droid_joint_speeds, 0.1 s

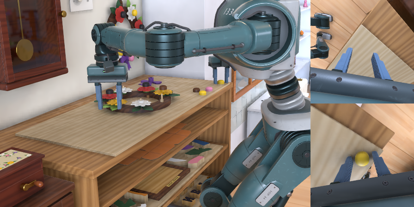R joints 63 126 -106 104 -81 50 -137, 95 -616 22, 0 0 -100, -94 -33 0, 46. L joints 91 42 -90 98 -89 90 -32, 477 181 145, 0 0 -100, 100 2 0, 46. Torso joints 333. Base. Camera 235 1350 492, 9 -96 -28, -100 -8 -4

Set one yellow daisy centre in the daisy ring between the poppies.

[0.00, 0.00, 0.00, 0.00, 0.00, 0.00, 0.00, 0.94, 0.00, 0.00, 0.00, 0.00, 0.00, 0.00, 0.00, 0.59, 0.000, 0.000, 0.000, 0.00]
